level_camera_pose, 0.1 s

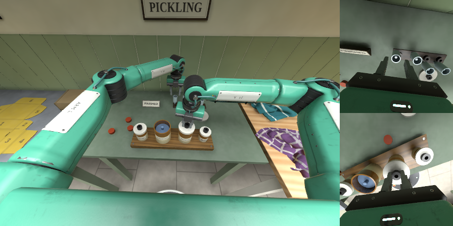R 82 439 318, 0 100 0, 97 0 -26, 23. L 37 486 616, 0 100 0, 100 0 -9, 46. Base. Camera 589, 0 75 67, 100 0 0
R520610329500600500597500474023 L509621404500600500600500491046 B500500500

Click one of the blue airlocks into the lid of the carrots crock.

R520610329500600501597500474017 L509623404
